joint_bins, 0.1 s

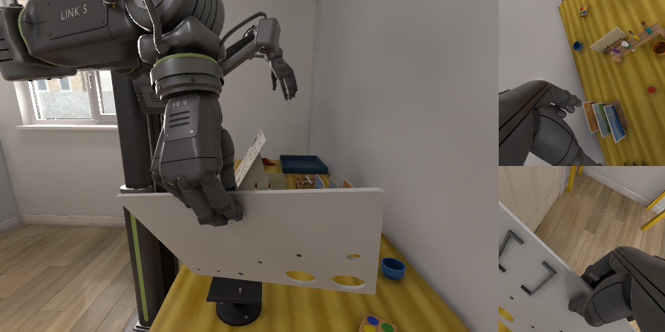R joints -30 81 34 83 72 -80 85, 408 -620 299, 22 42 -88, 0 -90 -43, 0, tips 13 34 103, 19 45 105, 5 44 105, -8 35 47, -18 35 43. L joints 132 38 -112 128 -84 69 -155, 403 101 440, 6 47 -88, -56 74 36, 81, tips 13 10 103, 18 -89 104, 3 -90 105, -11 -90 102, -24 -88 86. Torso joints 848. Base. Camera 472 -848 406, -19 95 -25, 98 19 0

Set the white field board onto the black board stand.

108 123 148 134 139 128 134 1 128 128 128 128 127 127 128 128 128 128 129 127 128 128 128 128 128 128 128 128 128 128 255 128 128 128 128 128 128 128 128 128 128 128 128 128 128 128 128 128 128 128
